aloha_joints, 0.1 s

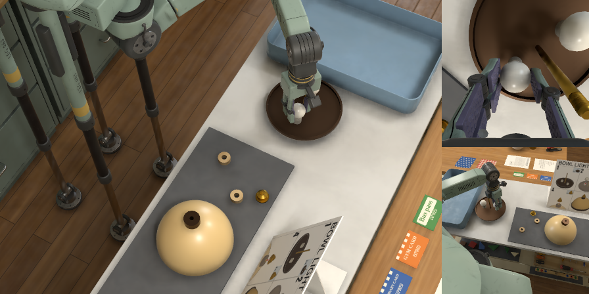R joints -67 104 83 114 75 91 -10, 661 65 896, 0 0 -100, 61 79 0, 38. Torso joints 618. Camera 1048 -917 2452, -28 44 -86, 87 49 -4
[-1.169, 1.807, 1.441, 1.985, 1.305, 1.595, -0.178, 0.32, 0.618]

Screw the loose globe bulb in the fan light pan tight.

[-1.163, 1.764, 1.414, 1.987, 1.334, 1.636, 0.288, 0.26, 0.618]
